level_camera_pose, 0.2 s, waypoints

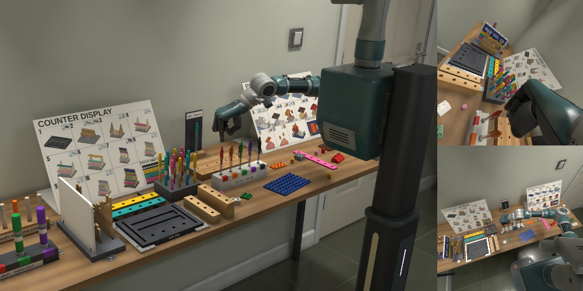R 35 602 1583, -18 98 1, -94 -17 -30, 0, tips 21 45 80, 17 48 125, 6 44 74, -10 40 66, -22 39 60. Base. Camera 785, 1 37 93, 100 -4 0
R509650646482598501406483470000t500500500i500500500m500500500r500500500l500500500 B500500500

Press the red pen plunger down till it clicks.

R509651646477597490410475464000
